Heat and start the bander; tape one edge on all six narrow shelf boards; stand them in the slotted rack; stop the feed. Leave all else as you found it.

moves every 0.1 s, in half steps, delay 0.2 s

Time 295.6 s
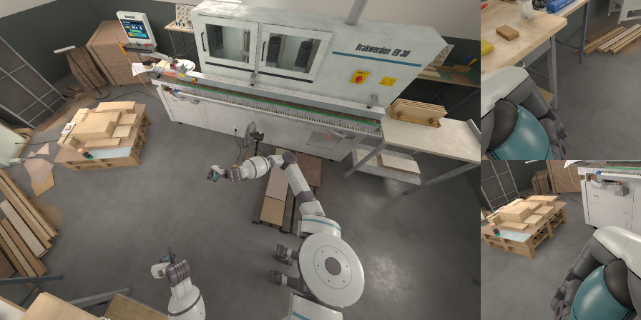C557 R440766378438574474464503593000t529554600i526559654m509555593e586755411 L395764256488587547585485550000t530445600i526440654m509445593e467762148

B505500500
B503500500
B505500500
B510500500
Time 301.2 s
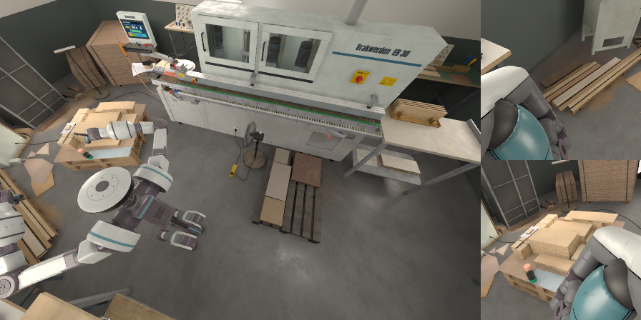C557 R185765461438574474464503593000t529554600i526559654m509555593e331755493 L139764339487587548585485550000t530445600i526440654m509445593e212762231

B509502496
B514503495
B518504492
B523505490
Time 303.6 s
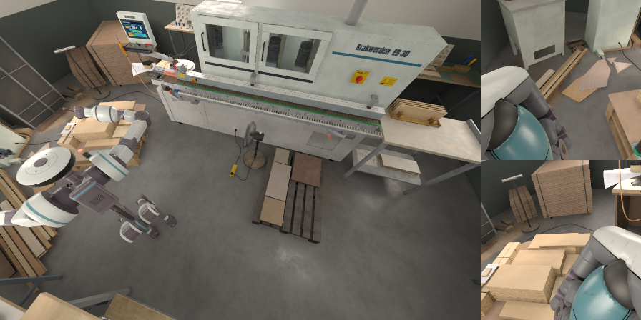C557 R132765539433574496496503600000t529554600i526559654m509555593e279755524 L049764439504587549597485520000t530445600i526440654m509445593e079762317

B578514466
B578514466
B578514467
B578515467
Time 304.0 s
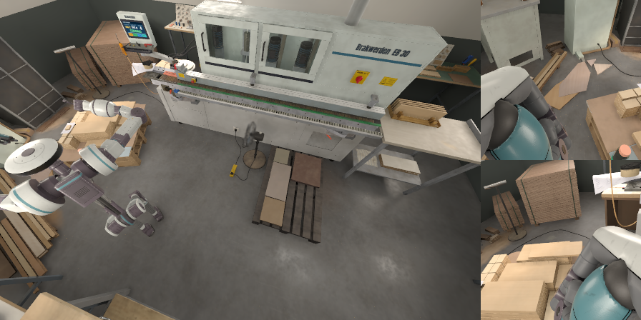C557 R121765569433574503507503600000t529554600i526559654m509555593e267755535 L028764478509587548598485509000t530445600i526440654m509445593e048762349

B577515467
B576514467
B574514468
B572514469
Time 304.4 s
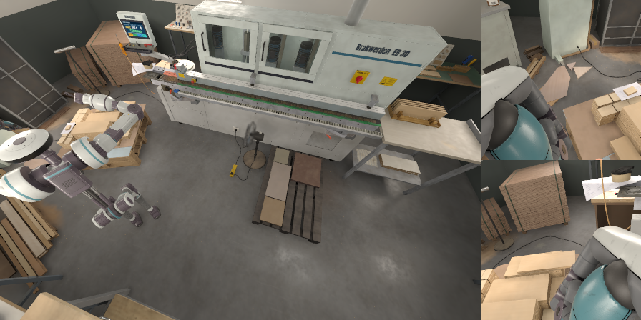C557 R115765592434574509516503599000t529554600i526559654m509555593e256755548 L014764509513587547599485501000t530445600i526440654m509445593e020762383

B570513470
B569513470
B567513471
B564512472
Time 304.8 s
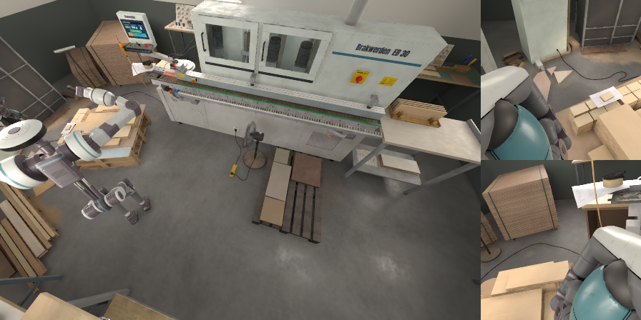C557 R110765620435574515525503597000t529554600i526559654m509555593e247755560 L001764548518587546598485491000t530445600i526440654m509445593e000762417

B561512474
B558511475
B555511477
B551510478
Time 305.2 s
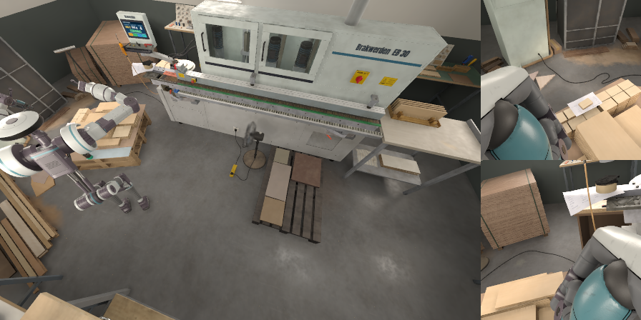C557 R108766640436574519532503595000t529554600i526559654m509555593e240755572 L000764575521587544598485484000t530445600i526440654m509445593e000762449

B548510479
B544509481
B540508483
B536507485
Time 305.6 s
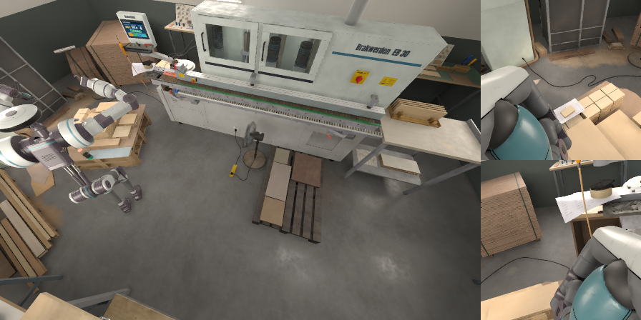C557 R107766657437574524538503592000t529554600i526559654m509555593e235755581 L000764600524587543596485478000t530445600i526440654m509445593e000762474

B532506486
B528506488
B523505490
B519504492
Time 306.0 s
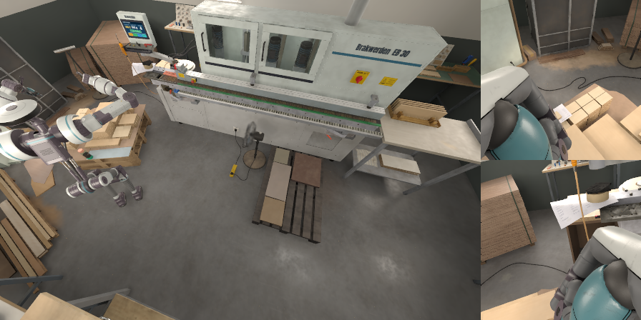C557 R108766670439574526542503591000t529554600i526559654m509555593e232755588 L000764618525587542595485474000t530445600i526440654m509445593e000762492

B514503493
B510502495
B505501498
hold
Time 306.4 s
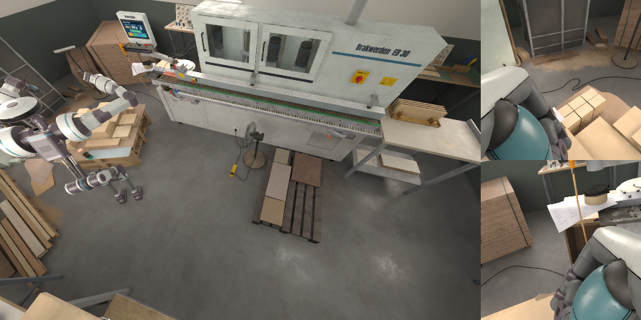C557 R108766676439574528544503590000t529554600i526559654m509555593e231755591 L000764627526587541595485472000t530445600i526440654m509445593e000762500

hold
hold
hold
hold
